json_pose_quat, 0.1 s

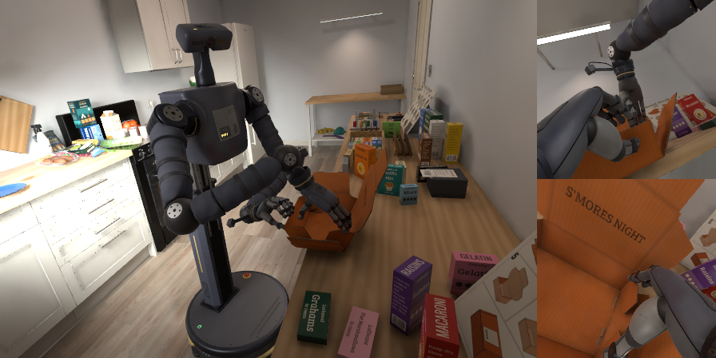R 548 -145 952, -14 8 -99, 97 19 -12, 96, tips 15 -18 120, 21 109 123, 4 116 121, -13 113 118, -28 110 98. L 415 -142 924, 92 -30 -23, -24 2 -97, 31, tips 15 -23 124, 21 -70 125, 4 -70 125, -13 -71 122, -28 -73 109. Base. Camera 842 -834 1401, -52 77 -38, 85 52 -10
{"right": {"position": [0.548, -0.145, 0.952], "rotation": [0.078, -0.635, -0.768, 0.013], "gripper": 0.096, "thumb": [0.015, -0.018, 0.120], "index": [0.021, 0.109, 0.123], "middle": [0.004, 0.116, 0.121], "ring": [-0.013, 0.113, 0.118], "little": [-0.028, 0.110, 0.098]}, "left": {"position": [0.415, -0.142, 0.924], "rotation": [0.349, -0.478, 0.623, -0.512], "gripper": 0.031, "thumb": [0.015, -0.023, 0.124], "index": [0.021, -0.070, 0.125], "middle": [0.004, -0.070, 0.125], "ring": [-0.013, -0.071, 0.122], "little": [-0.028, -0.073, 0.109]}, "base": [0.000, 0.000, 0.000]}

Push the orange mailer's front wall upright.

{"right": {"position": [0.536, -0.148, 0.946], "rotation": [0.077, -0.630, -0.773, 0.011], "thumb": [0.015, -0.017, 0.120], "index": [0.021, 0.113, 0.121], "middle": [0.004, 0.111, 0.123], "ring": [-0.013, 0.112, 0.119], "little": [-0.028, 0.111, 0.098]}, "left": {"position": [0.421, -0.140, 0.929], "rotation": [0.352, -0.489, 0.621, -0.501], "index": [0.021, -0.069, 0.125], "ring": [-0.013, -0.070, 0.122]}}
